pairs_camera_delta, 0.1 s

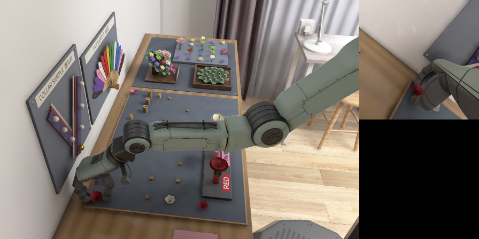R -248 224 943, -7 78 63, -100 -8 0, 32, tips 20 29 149, 31 81 150, 8 81 150, -13 49 74. Base. Camera 809, 4 -78 -63

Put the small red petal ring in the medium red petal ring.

position x=+0 y=+0 z=+0 grip=-15 thumb thumb_x=+1 thumb_y=+7 thumb_z=-2 index index_x=+0 index_y=-3 index_z=-1 middle middle_x=+0 middle_y=-4 middle_z=-1 ring ring_x=+0 ring_y=+1 ring_z=-3 | base forward=+0 left=+0 turn_left=+0.0
